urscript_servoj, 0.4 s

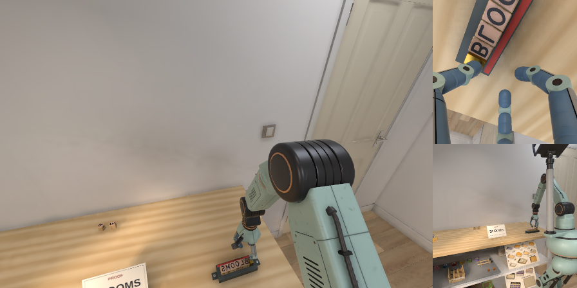R joints 5 31 117 0 25 -6, 418 -43 853, 0 -1 -100, 100 1 0, 43, tips 0 -42 146, 20 12 147, -20 12 147. Torso joints 285. Base. Camera 61 187 1565, 86 -22 -46, -25 -97 0
servoj([0.0912, 0.5420, 2.0334, 0.0036, 0.4408, -0.1032])
rq_move(178)
set_thumb([0.000, -0.042, 0.146])
set_index([0.020, 0.012, 0.147])
set_middle([-0.020, 0.012, 0.147])
set_torso([0.285])
set_base([0.000, 0.000, 0.0000])

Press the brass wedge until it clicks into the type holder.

servoj([0.0995, 0.2803, 2.3196, 0.1235, 0.1221, -0.2315])
rq_move(123)
set_thumb([0.000, -0.045, 0.146])
set_index([0.039, 0.023, 0.147])
set_middle([-0.039, 0.023, 0.147])
set_base([0.000, 0.000, -0.0001])
